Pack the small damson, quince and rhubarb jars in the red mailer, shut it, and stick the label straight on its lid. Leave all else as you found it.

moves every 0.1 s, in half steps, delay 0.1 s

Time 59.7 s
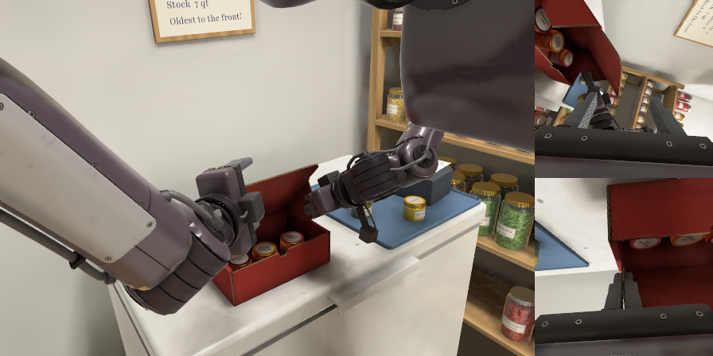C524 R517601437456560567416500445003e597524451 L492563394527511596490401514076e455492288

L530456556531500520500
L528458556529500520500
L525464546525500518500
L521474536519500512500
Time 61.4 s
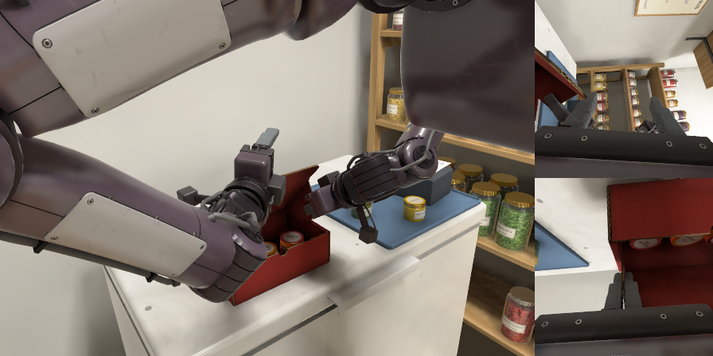C524 R517601437456560567416500445003e597524451 L499558410527488595509402485075e454511297

hold
hold
hold
hold
R510492491500500500500
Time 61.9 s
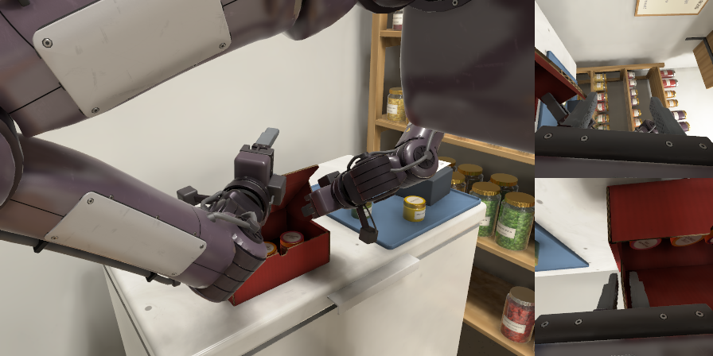C524 R517601437456560567416500445016e597524451 L499558410527488595509402485075e454511297

R523478474
R531468463500502500500
R535466460
R538474474496500499500
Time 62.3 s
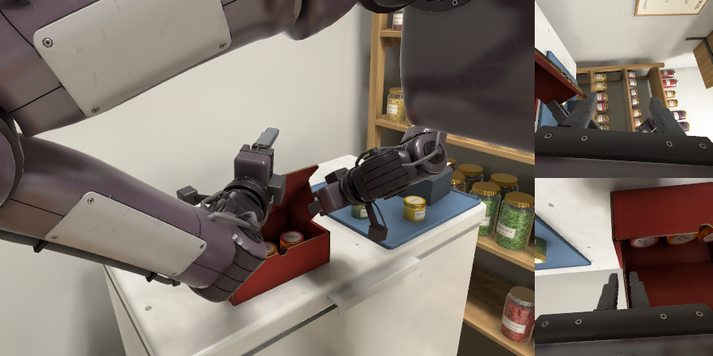C524 R522596431457560567416499446016e591517453 L499558410527488595509402485075e454511297

R536488495492498499500
R540506519486498503500 L503504499501500503500
R545520540479496505500e632508518 L506506496505500504500
R538524551475494503500e684524501 L508510490507500505500
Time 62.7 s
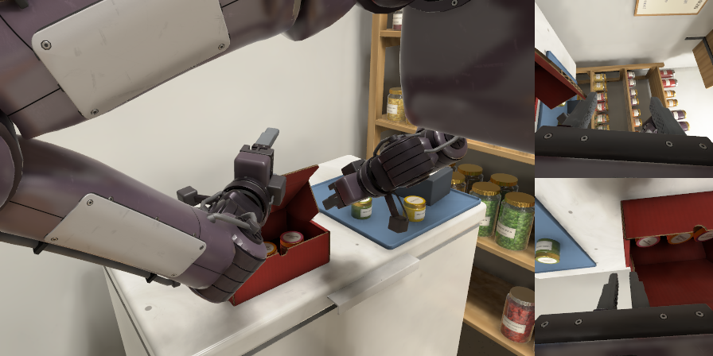C524 R530595432455565561417494445016e606516457 L499558410528487595510402484075e455512298

R523520558473494505500e685526476 L509512488510500508500
R507518560473492505500e643516467 L509512486512500509500
R485516563471492504500e578506476 L509512488512500507500
R463514565469492503500e526506488 L509514488512500507500
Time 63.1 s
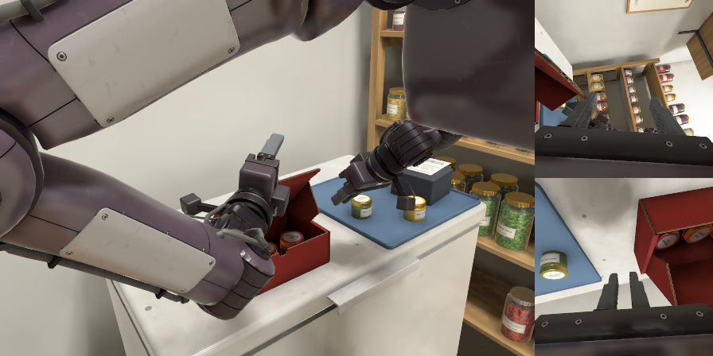C524 R533599443451574547420482443016e633519453 L501560407528482594515404477075e455515298

R447510567469492503500 L509514486512500509500
R438508568467492502500 L510516485514500509500
R428506565464492504500 L510518485514500509500
R425506557464490504500 L510518485515500510500
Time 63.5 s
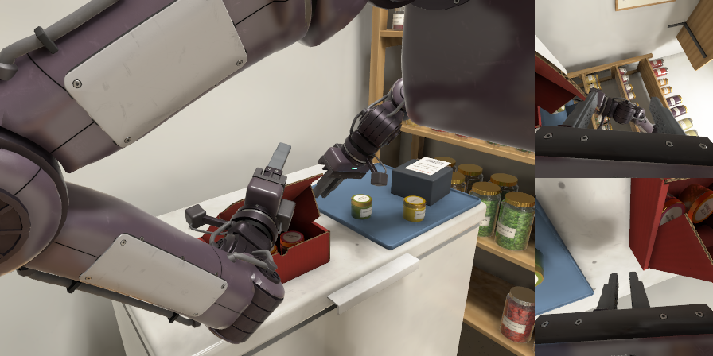C524 R522602458447581525423466445016e632520452 L503562405530474592520408468075e457520300

R423506535466490504500e414502512 L510516485515500510500
R418506512466492506500 L509516486514500509500
R416506483464492505500 L506512489511500506500
R415508459466492504500 L505510491507500505500
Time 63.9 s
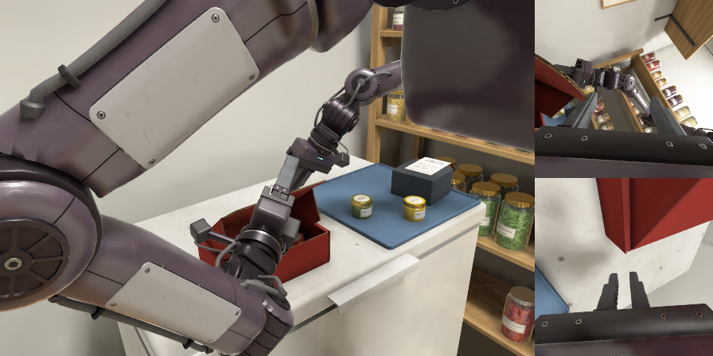C524 R502604467443582496429448453016e609523454 L505566401532465588528414456075e461527302

R418508445468492505500 L504506495
R424508441471492504500 L503502497502500501500
R443508448478494502500
R466506459486498503500
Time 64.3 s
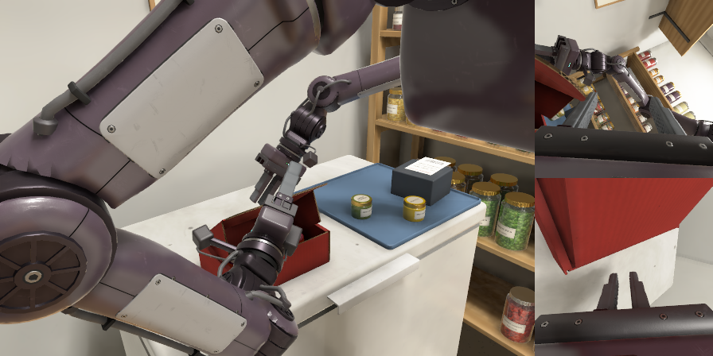C524 R486606456441577475433437462016e593525450 L505567400533463587529416454075e462528302

R489508468493500502500
R501510470 L502500501
R504510474e501504498
R505510476
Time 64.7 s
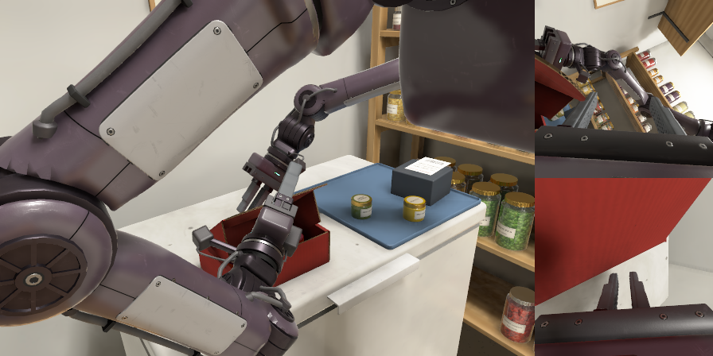C524 R481608448441575469434433466016e588527446 L505567400533463587529416454075e462529302

R505508482
hold
hold
L504514495507500505500
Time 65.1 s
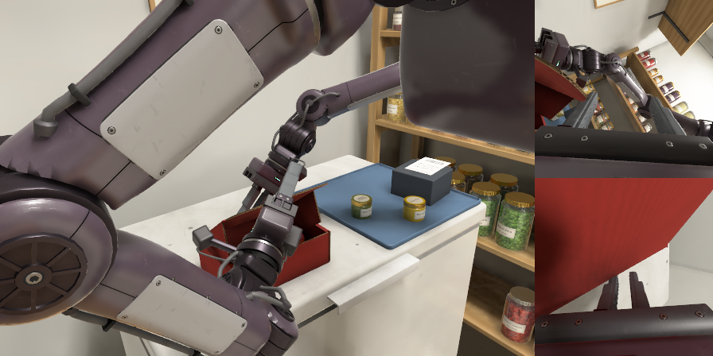C524 R481609446440575470434433466016e589528446 L505567400533463587529416454075e462528302

L508526490514500509500
L508536490517498513500
L507540494517498513500e546552509
L503546499515500510500e556556504
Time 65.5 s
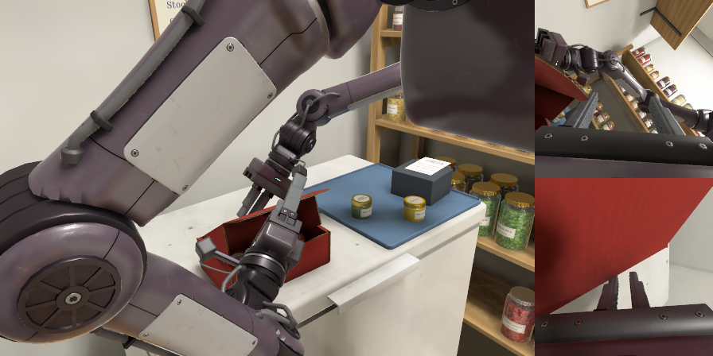C524 R481609446440575470434433466016e589528446 L507572397536456583535424445073e469538304

L500552504512500509500e562556506
L494550515e559550507
L491544518e552540509
L492534514496498499500
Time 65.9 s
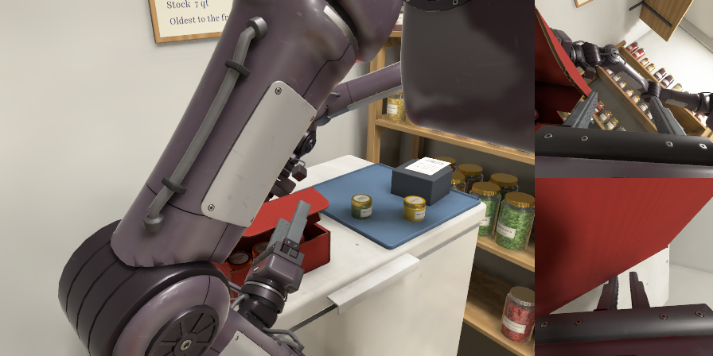C524 R481609446440575470434433466016e589528446 L507581398538452579538430439075e478546304

L495522513493498497500
L493510512488500493500
L492502514483500489500
L489498517476500484500
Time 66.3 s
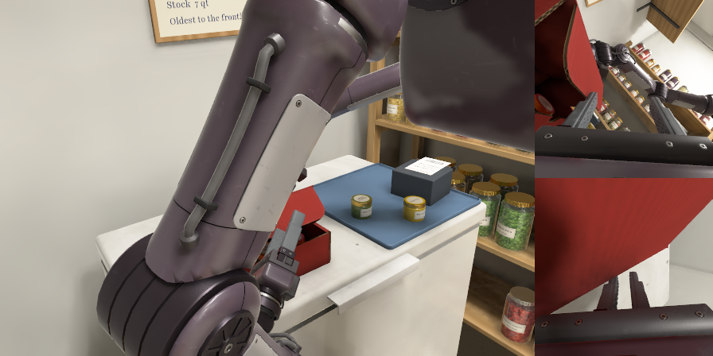C524 R481610446441575470434433466016e589528446 L505587401536455582536426443075e482548305

L488498519471500480500
L491496518467500481500
L492496516467500481500
L492496516467498479500
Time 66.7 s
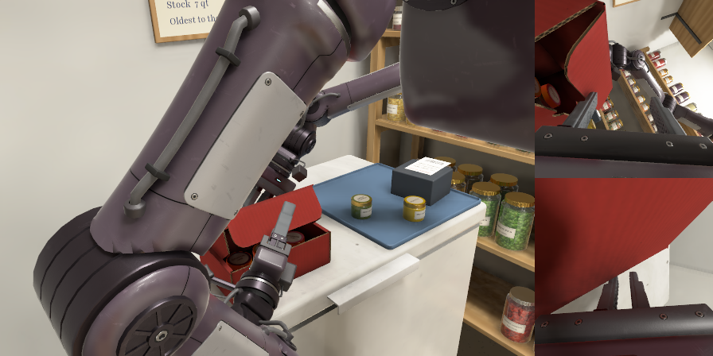C524 R481610446441575470434433466016e589528446 L502586405531471590523410463075e470538302

L492496516467498479500
L492494514468500482500
L492496514468500482500
L492496516469500480500
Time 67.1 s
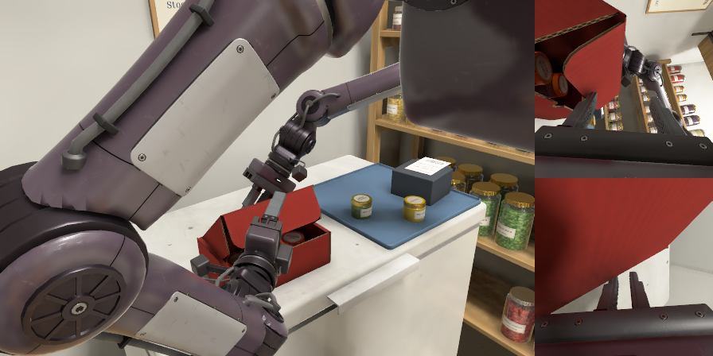C524 R481610446441575470434433466016e589528446 L500586408527489596509401487075e463529299

L492498516469500480500
L492500516468500482500
L492502516468500482500
L492502514469500480500
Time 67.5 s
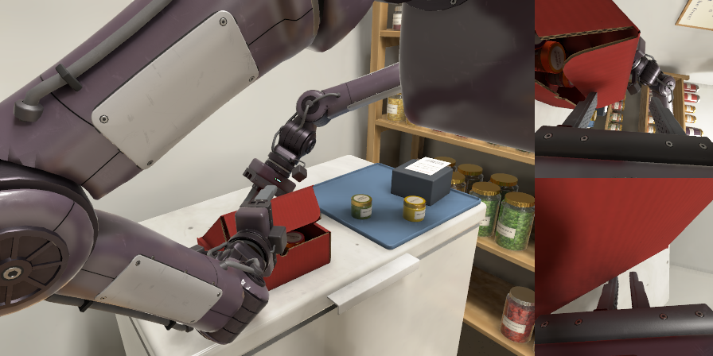C524 R481610446441575470434433466016e589528446 L498586412527509596493401511075e459521298

L492502514469500480500
L492502514468498482500
L492502514468498482500
L492504514469500480500
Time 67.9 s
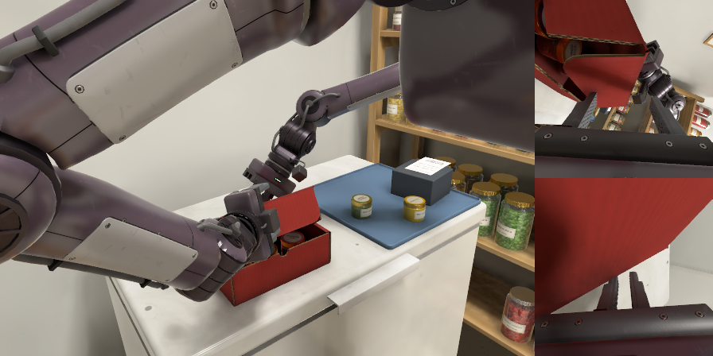C524 R481610446441575470434433466016e589528446 L496587415530528591478409535076e456515298

L493506512471500480500
L493506512470500482500
L493504512468500482500
L495504513469500480500
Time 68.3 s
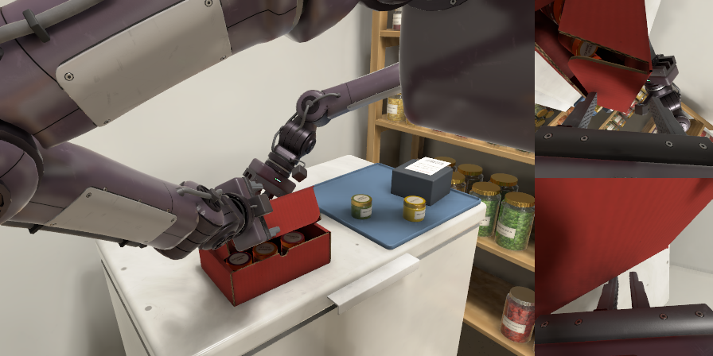C524 R481610446441575470434433466016e589528446 L495588417536544583465424555076e454513300

L495506513470500482500
L496504509479500488500
L498502506486498491500
L499500504
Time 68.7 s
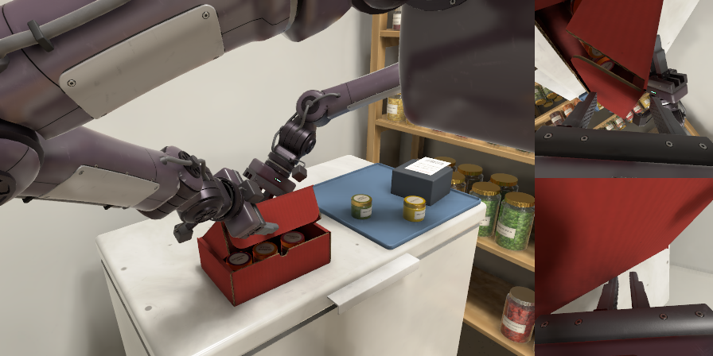C524 R481610446441575470434433466016e589528446 L494589419541554573458440568076e453513303

hold
hold
L501500503502500501460
L502500501502500501460
L502500501502500501460
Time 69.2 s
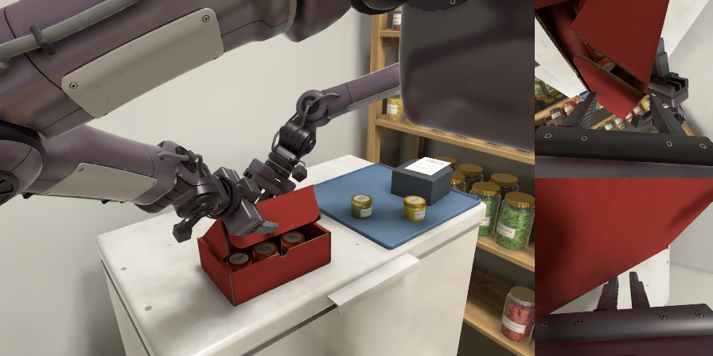C524 R481610445441575470434433466016e589528446 L493589419543555572456443570076e453513304

hold
L501500503501500503473
hold
L504500500500500500497
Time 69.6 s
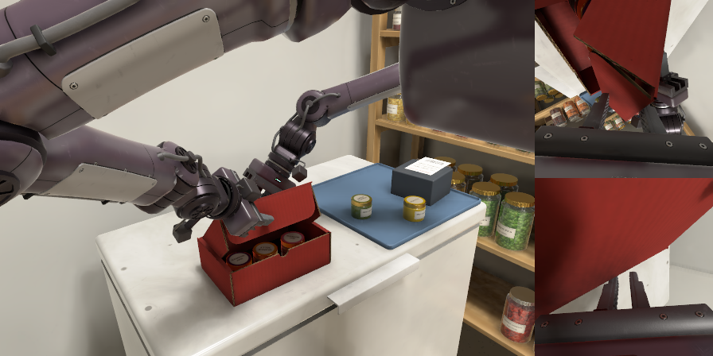C524 R481610445441575470434433466016e589528446 L493589419542555572456443569036e453513304

hold
hold
L504502500
L505504498
L505506498
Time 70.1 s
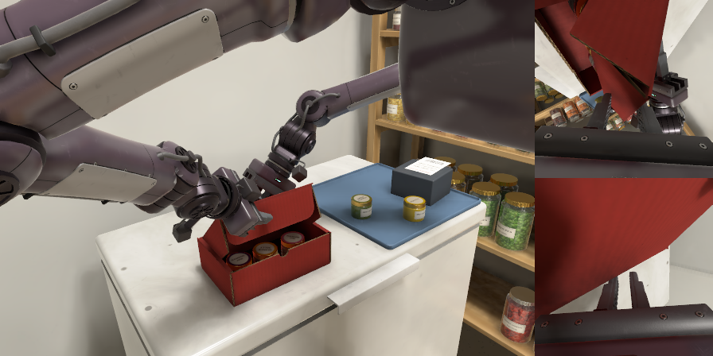C524 R481610445441575470434433466016e589528446 L493589419542555572456443569035e453513304

L506506496
L506510496
L507512494
L507514492
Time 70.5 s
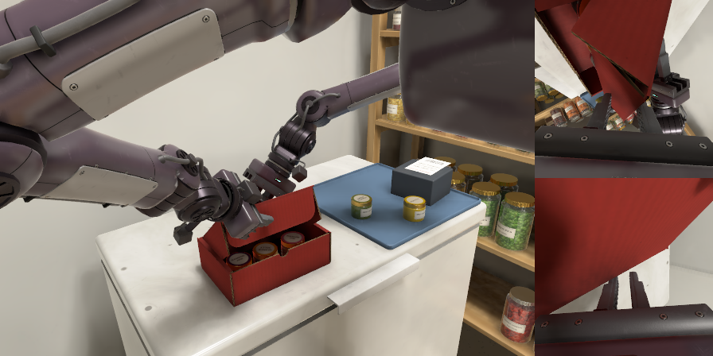C524 R481610445441575470434433466016e589528446 L494591418542555572456443569035e453514303

L507514492
L507514494
L506510496
hold
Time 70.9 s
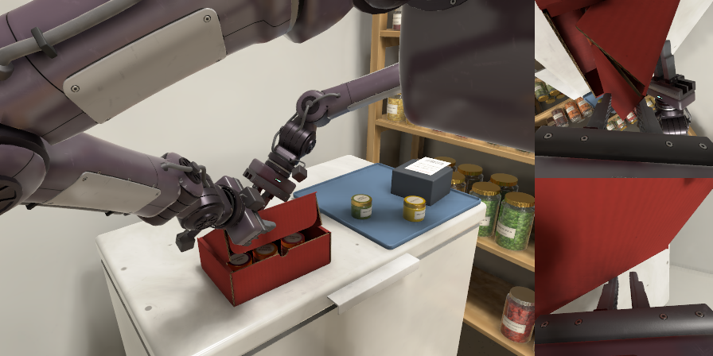C524 R481610445441575470434433466016e589528446 L495593417542555572456443569035e453514303

hold
hold
L505518498501500503503
L508532495505500504500
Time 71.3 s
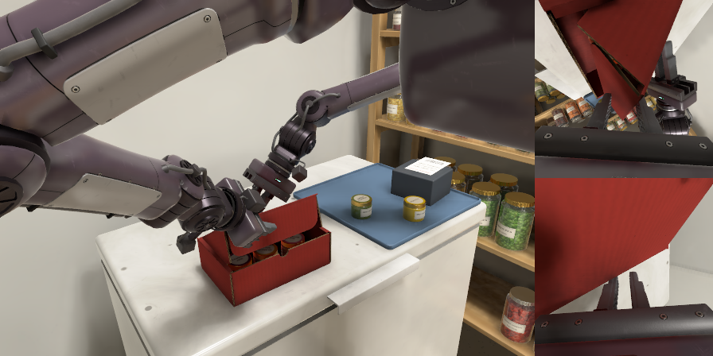C524 R481610445441575470434433466016e589528446 L495594416542555572457442569035e453515303

L510532491511500506500
L511526487512500509500
L513516483501500503500
L515508482488500493500e495494507
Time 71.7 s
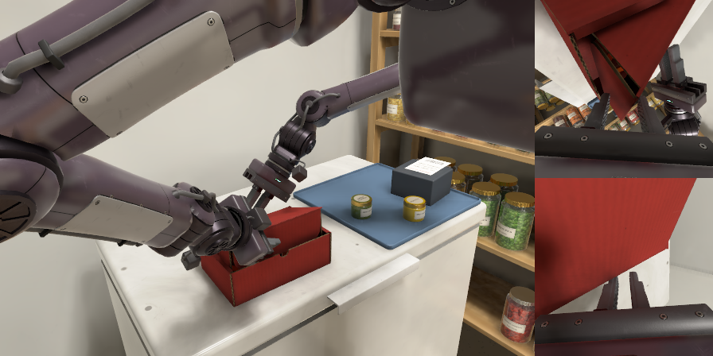C524 R481610445441575469434433466016e589528446 L497600414540552575459437566039e455517302

L513504483478500485500
L511504487474500484500
L509506488478500485500
L507510492483500489500
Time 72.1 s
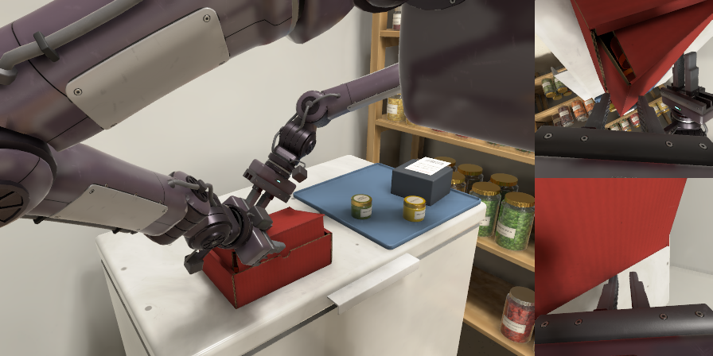C524 R481610445441575469434433466016e589528446 L498601411546559567453452574039e454516304

L507522492488500493500
L509532493
L507534494
L506528496
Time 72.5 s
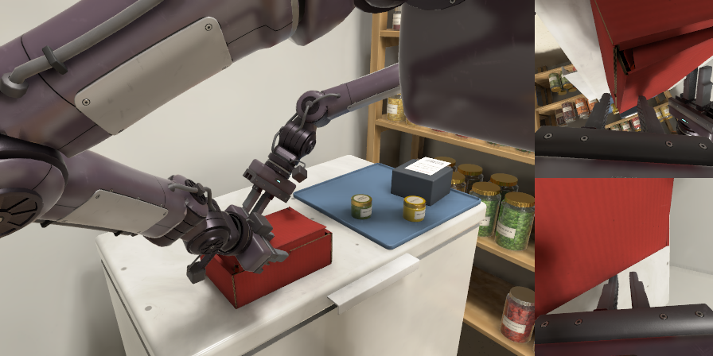C524 R481610445441575469434433466016e589528446 L499606410548561563451459577038e454518306

L503524499
L503522499
hold
hold
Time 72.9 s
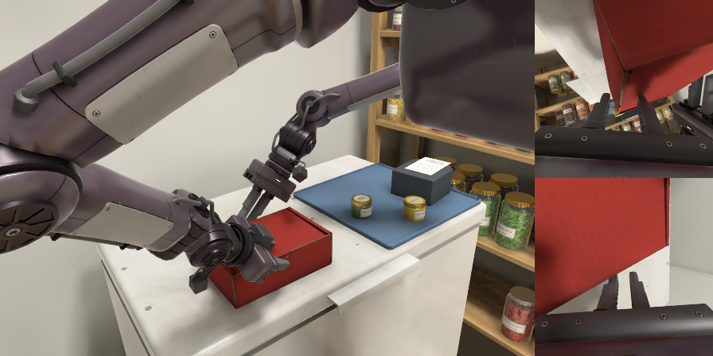C524 R481610445441575469434433466016e589528446 L499610410548560564451458576039e455520307

L501510496496500500500
hold
R502496501 L500506494
R502492507 L494486487
R503484514 L485462477
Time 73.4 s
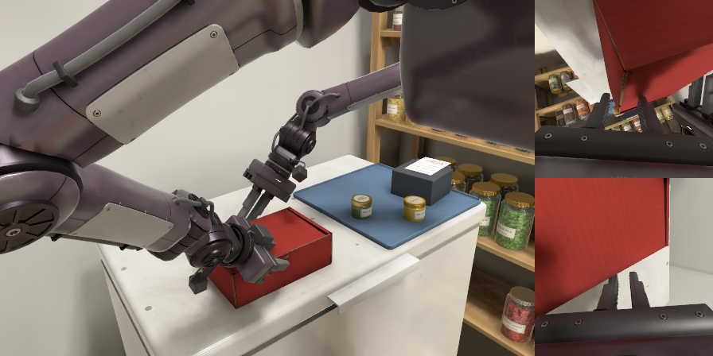C524 R481609446441575469434433466016e589527446 L499609409548561563451459577038e455519306

R505476521500498500500 L474446484
R508472524 L462448494
R513474522 L442458512
R521480519 L422468530
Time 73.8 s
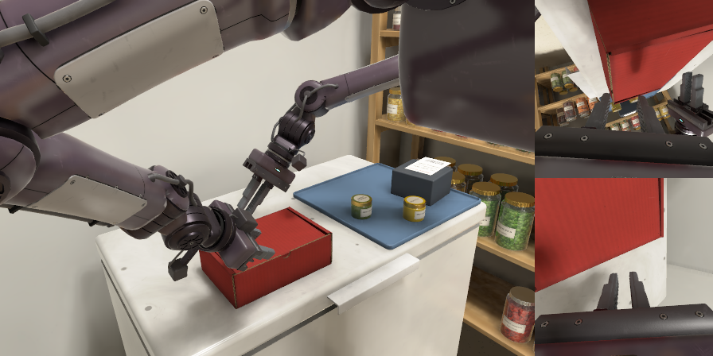C524 R482604450441575469434433465016e590525448 L489599408548561563451459577038e452511302

R526482516 L410472539
R530482516 L405470541
R539480517 L406470539
R543476516 L406470539
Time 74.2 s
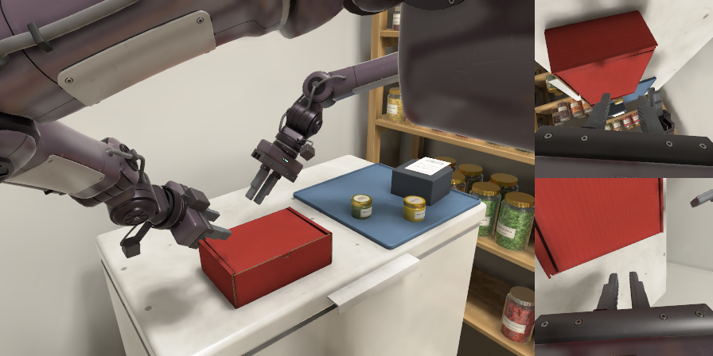C524 R488601455441575469434434465016e597523451 L468593416548561563451460577038e450511308

R541478516 L406472539
R534482513 L410472539
R526488510 L428478533
R519490505 L449484521
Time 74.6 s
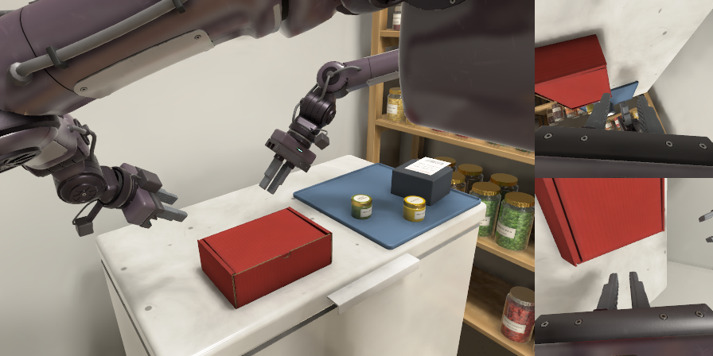C524 R495597457441575469434434465016e603522453 L450588424548561563451459577038e449512316

L475490510
hold
hold
hold
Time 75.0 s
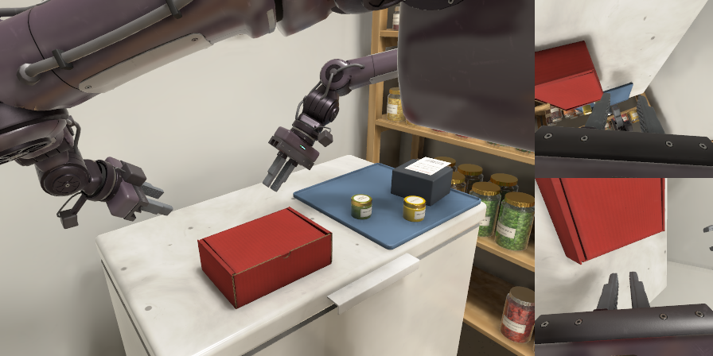C524 R496596458441575469434434465016e605522454 L445586426548561563451460577038e448511321

hold
hold
L502500501
hold
L504500500
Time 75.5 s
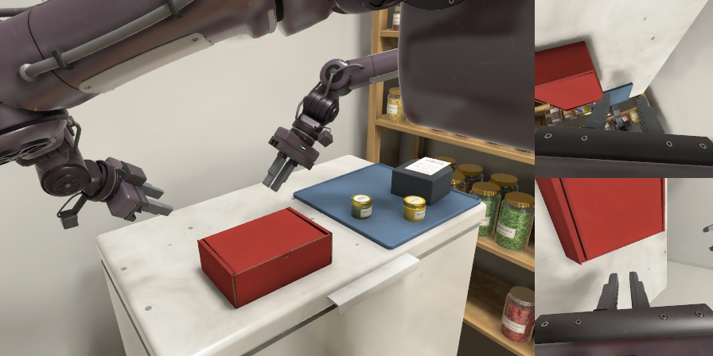C524 R496596458441575469434434465016e605522454 L445587426548561563451460577038e448512322

hold
hold
hold
B497502500
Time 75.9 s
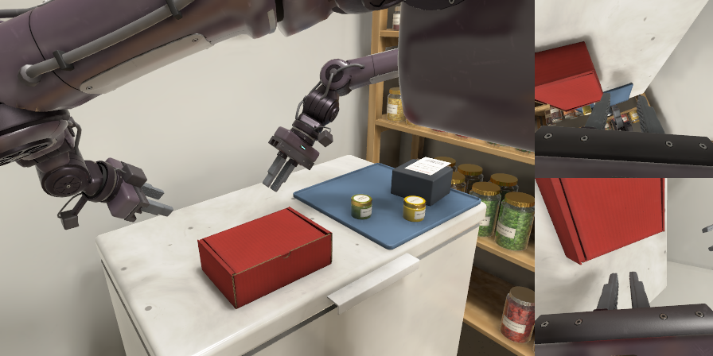C524 R496596458441575469434434465016e605522454 L445587426548561563451460577038e448512322

B487510500
B475521500
R502494488502502501500 B466529500
B464530500
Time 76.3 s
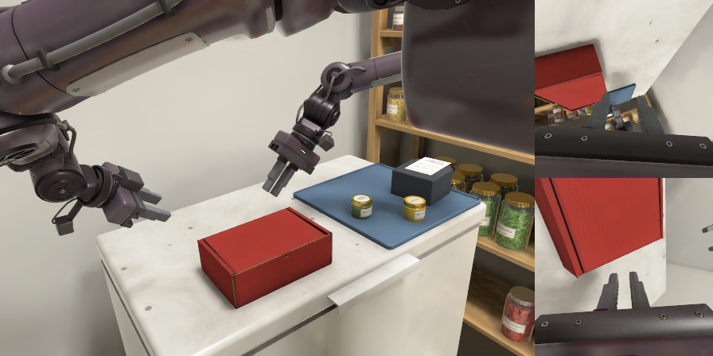C524 R496597451441574468434433466016e605522447 L445587419548562562451460578038e448512314

B469526500
B480517500
hold
hold
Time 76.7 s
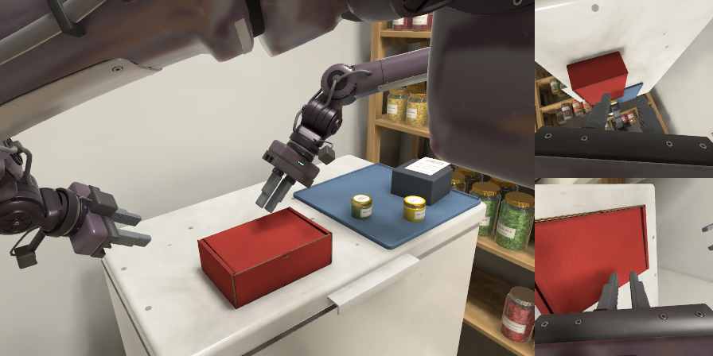C524 R493595431441575470434434465016e602522429 L441586399548561563451459577038e445512297

hold
hold
hold
hold
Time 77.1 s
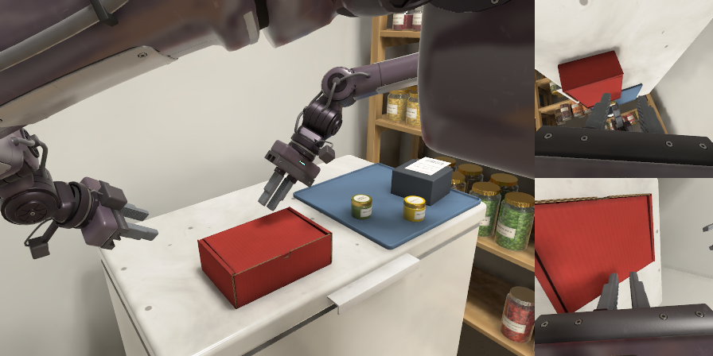C524 R494597436441574469434433466016e603522430 L442587404548562562451460577038e445512298

hold
hold
hold
hold
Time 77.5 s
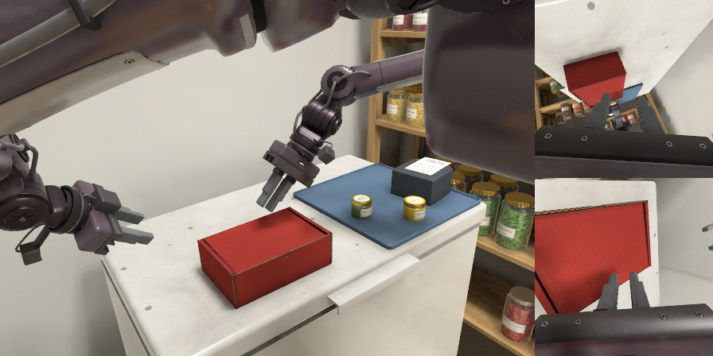C524 R493596434441575470434434466016e602522430 L442587402548561563451459577038e445512298

R525494514501504503538
R548490527502508505500
R569490543503512508500 L505496493
R582488555503514510500
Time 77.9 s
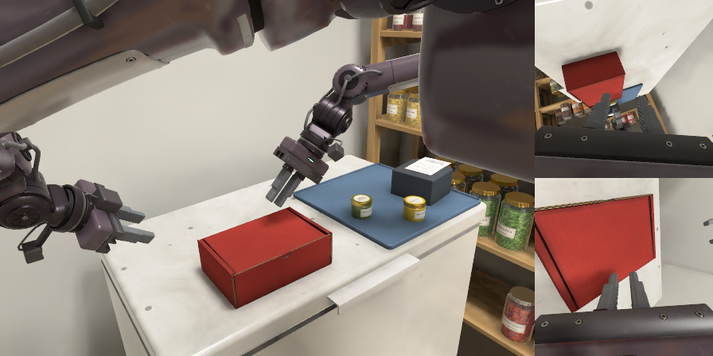C524 R502595440437573474434432468020e613522430 L442587402548561563451460577038e445512298

R588488561502516511500
R587488563502516511500e580486492
R585488562503516510500e573482489
R586488560505516510500e567484487
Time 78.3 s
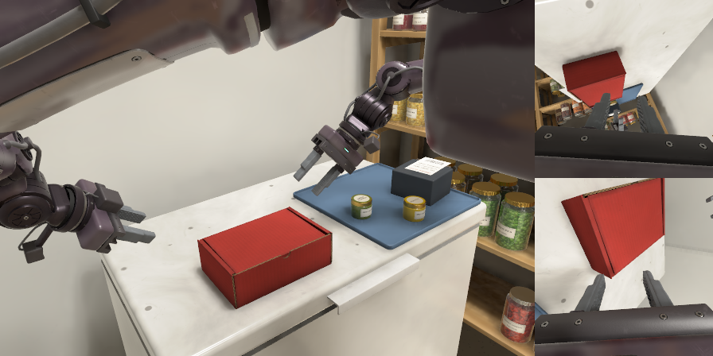C524 R521592454429568484436427475054e632520428 L442587403548561563451460577038e445512298

R587490559505516510500e562484483
R586488560503516510500e554484482
R588488561502518511500e550484480
R589490559504518512500e548484480
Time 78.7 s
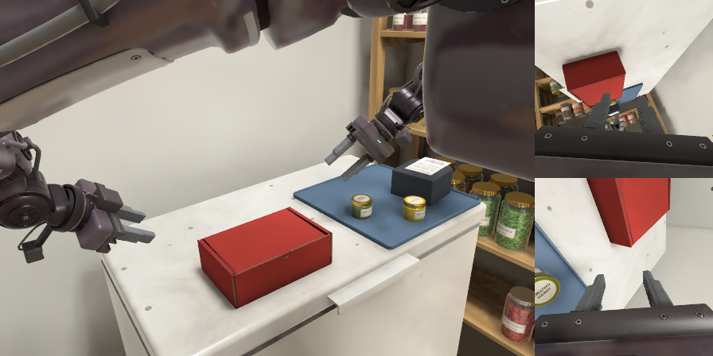C524 R537590466423564494439424480054e643516425 L442587402548561563451459577038e445512298

R590492556506518513500e545486478
R592492552506518513500e544482474
R596494547505520515500 L501498498
R596494545506522517500
